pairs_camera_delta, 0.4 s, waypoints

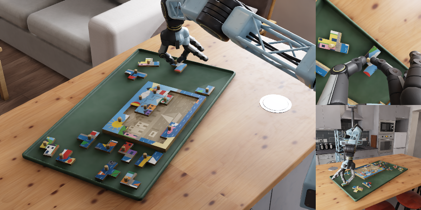R 73 -190 2174, 5 63 78, 99 -16 6, 9, tips 0 -18 176, 30 115 164, 0 15 178, -30 120 162. Base. Camera 1160, -3 -81 -58

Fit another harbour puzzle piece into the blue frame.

position x=-10 y=-11 z=-34 rotation rx=-0.3 ry=-9.0 rz=-6.4 grip=-9 thumb thumb_x=+0 thumb_y=+1 thumb_z=-1 index index_x=+0 index_y=+0 index_z=+0 middle middle_x=+0 middle_y=-2 middle_z=+0 ring ring_x=+0 ring_y=+1 ring_z=-1 | base forward=+0 left=+0 turn_left=+0.0
